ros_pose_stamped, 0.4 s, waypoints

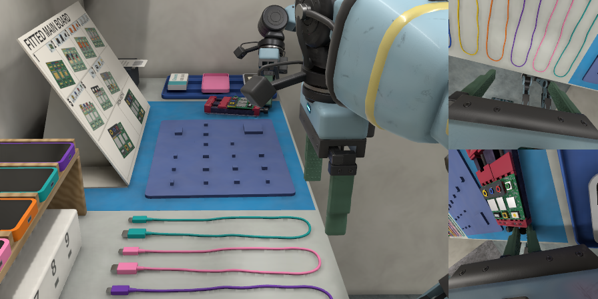R 384 -459 21, 10 52 -85, -19 -83 -53, 15. L 404 226 142, 0 0 -100, 0 -100 0, 110. Base. Camera 537 722 426, -3 -91 -41, -100 4 0
right_pose: {position: {x: 0.3844, y: -0.4591, z: 0.0209}, orientation: {x: -0.955, y: 0.104, z: -0.020, w: 0.276}}
right_gripper: {position: 0.0146}
left_pose: {position: {x: 0.4043, y: 0.2258, z: 0.1416}, orientation: {x: 1.000, y: 0.000, z: 0.000, w: 0.001}}
left_gripper: {position: 0.1100}
base: {forward: 0.0000, left: 0.0000, turn_left: 0.000}

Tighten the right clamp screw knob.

right_pose: {position: {x: 0.3844, y: -0.4596, z: 0.0197}, orientation: {x: -0.953, y: 0.104, z: -0.023, w: 0.282}}
right_gripper: {position: 0.0296}
left_pose: {position: {x: 0.4045, y: 0.2258, z: 0.1415}, orientation: {x: 1.000, y: 0.000, z: 0.000, w: 0.001}}
base: {forward: 0.0002, left: 0.0000, turn_left: 0.000}
